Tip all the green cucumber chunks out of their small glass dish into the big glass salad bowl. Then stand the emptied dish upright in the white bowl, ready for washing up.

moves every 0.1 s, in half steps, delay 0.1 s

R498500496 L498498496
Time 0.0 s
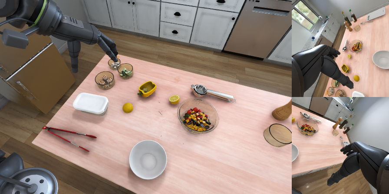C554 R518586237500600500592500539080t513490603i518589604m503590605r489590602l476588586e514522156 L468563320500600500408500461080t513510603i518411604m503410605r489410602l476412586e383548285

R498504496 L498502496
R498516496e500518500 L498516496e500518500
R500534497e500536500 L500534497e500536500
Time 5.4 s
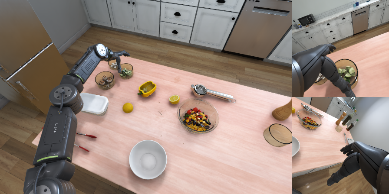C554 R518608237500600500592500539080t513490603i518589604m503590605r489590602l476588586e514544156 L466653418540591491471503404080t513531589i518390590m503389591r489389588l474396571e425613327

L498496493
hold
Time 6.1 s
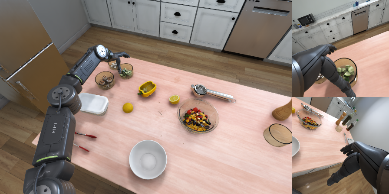C554 R518608237500600500592500539080t513490603i518589604m503590605r489590602l476588586e514544156 L466655417540591491471503404080t513528592i518394593m503393593r489392591l475399575e424613327

L497550494t500498502i500505504m500505504r500505504
L498546496m500505504
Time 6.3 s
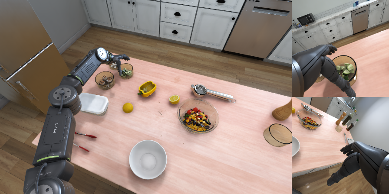C554 R518608237500600500592500539080t513490603i518589604m503590605r489590602l476588586e514544156 L466659417540591491471503404080t513527593i517397595m503395596r489395593l476401577e424614327

L500534494t500498502r500503502
L498522496t500496502
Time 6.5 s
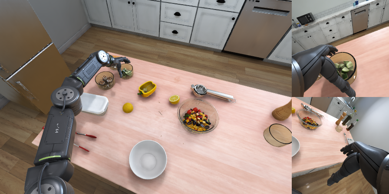C554 R518608237500600500592500539080t513490603i518589604m503590605r489590602l476588586e514544156 L466663417540591491471503404080t513526594i517399597m503398598r489398595l476402578e424615327

Lt500498501i500502501
Lt500491504i500506503m500503501
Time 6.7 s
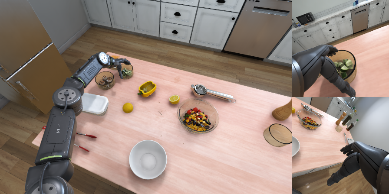C554 R518608237500600500592500539080t513490603i518589604m503590605r489590602l476588586e514544156 L466665417540591491471503404080t513523596i517400597m503399599r490399595l476402578e425616327

L500498494t500498501i500501501m500501500
Lt500500501i500499499m500499499
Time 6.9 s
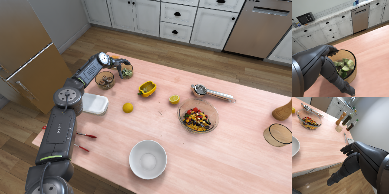C554 R518608237500600500592500539080t513490603i518589604m503590605r489590602l476588586e514544156 L466666417540591491471503404080t513520597i517402599m503401599r490399595l476402578e425616327

Lt500503499i500497498m500498499
hold
